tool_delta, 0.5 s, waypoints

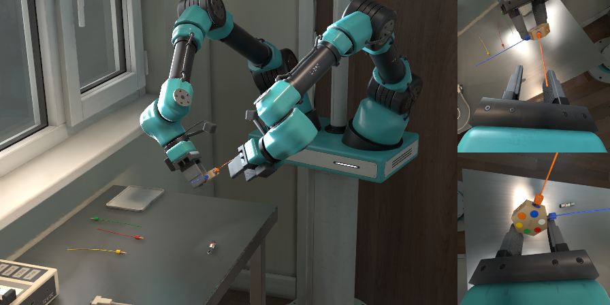R -88 714 1790, 53 77 -35, -17 -31 -93, 44. L 16 658 1703, -63 64 43, 75 38 54, 38. Camera 1611, -1 34 94, 100 2 0

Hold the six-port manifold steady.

R500500500500500500490 L534499554500500500500
